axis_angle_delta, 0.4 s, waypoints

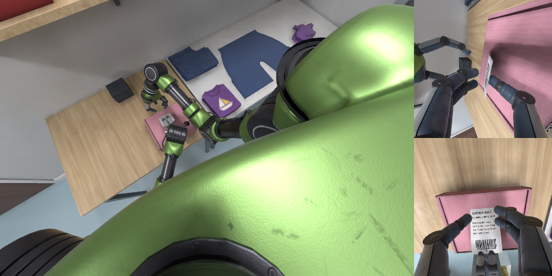R 566 -34 936, 0 -1 -100, -1 -100 1, 39, tips 0 -29 146, 12 27 147, -12 28 147. L 464 -33 929, 88 2 -48, -48 -4 -88, 16, tips 0 17 145, 12 -16 146, -12 -16 146. Base. Camera 76 -29 1629, 26 -18 -95, -56 -83 0

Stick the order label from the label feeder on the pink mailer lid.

right position: -0.1 0.0 -0.1; rotation: 1.00 0.05 0.02 0.7; gripper: 3.9; thumb: 0.0 0.0 0.0; index: 0.0 0.0 0.0; middle: 0.0 0.0 0.0
left position: -0.5 0.0 -0.7; rotation: -0.04 1.00 0.00 4.0; gripper: 1.6; thumb: 0.0 0.0 0.0; index: 0.0 0.0 0.0; middle: 0.0 0.0 0.0
base: 0.0 0.0 0.0
